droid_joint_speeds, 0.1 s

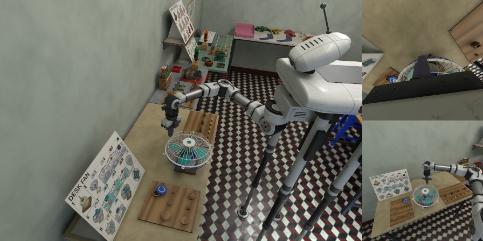R joints 55 96 -87 96 -84 92 -97, 770 -62 149, 2 1 -100, -67 -74 -2, 0. Torso joints 642. Base. Camera 732 970 1044, -1 -79 -61, -100 -2 5

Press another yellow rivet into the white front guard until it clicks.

[0.00, 0.00, 0.00, 0.00, 0.00, 0.00, 0.00, 0.79, 0.000, 0.000, 0.000, 0.00]
